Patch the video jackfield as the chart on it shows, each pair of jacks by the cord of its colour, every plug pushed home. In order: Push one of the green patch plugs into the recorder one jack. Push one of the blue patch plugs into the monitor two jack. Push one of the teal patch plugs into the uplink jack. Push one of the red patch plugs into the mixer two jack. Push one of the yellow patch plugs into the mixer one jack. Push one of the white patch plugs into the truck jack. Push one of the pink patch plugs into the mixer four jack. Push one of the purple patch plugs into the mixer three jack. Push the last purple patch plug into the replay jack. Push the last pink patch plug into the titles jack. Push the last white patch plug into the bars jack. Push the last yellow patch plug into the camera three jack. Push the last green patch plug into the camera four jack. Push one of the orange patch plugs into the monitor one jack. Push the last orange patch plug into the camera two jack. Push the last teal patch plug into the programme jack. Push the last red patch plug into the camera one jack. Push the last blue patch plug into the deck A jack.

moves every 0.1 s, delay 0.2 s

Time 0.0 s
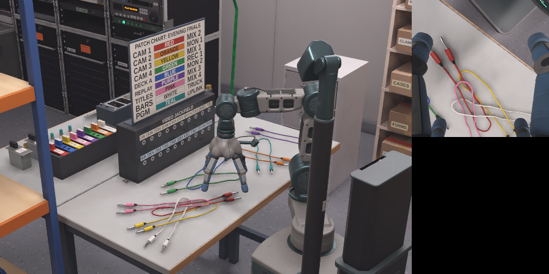C525 R517756710500600500427500432160t500407658i593500658m500593658r407500658e589684707

hold
R500497500
R500491500e500491500
R500483500e500482500
R500476500e500477500
R500473500e500478500
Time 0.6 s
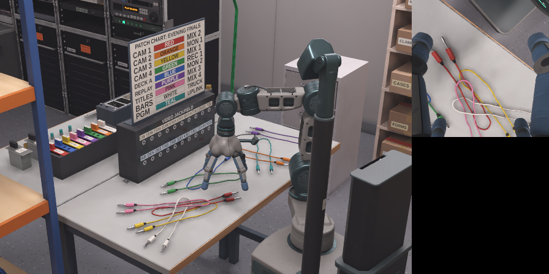C525 R517752710500600500427500432160t500407658i593500658m500593658r407500658e589680707

R500475500e500479500
R500479500e500479500
R500480500e500479500
R500482500e500479500
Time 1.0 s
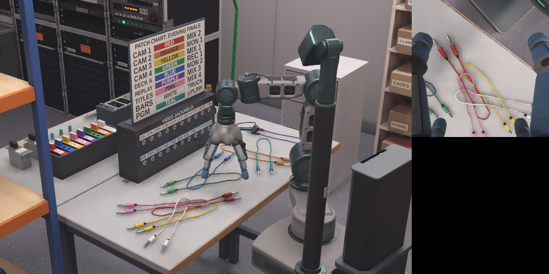C525 R517742710500600500427500432160t500407658i593500658m500593658r407500658e589671707

R500489500e499482500
hold
hold
hold
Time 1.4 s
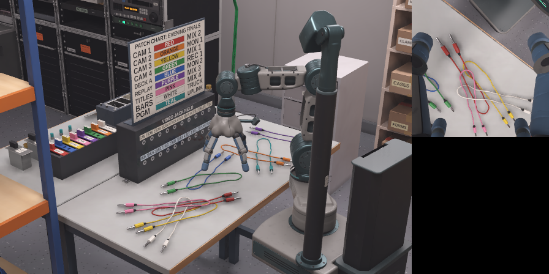C525 R517737710500600500427500432160t500407658i593500658m500593658r407500658e589664707

hold
hold
R500494500t500512500i488500500m500488500r512500500
R500489500
R500486500t500511500i489500500m500489500r511500500
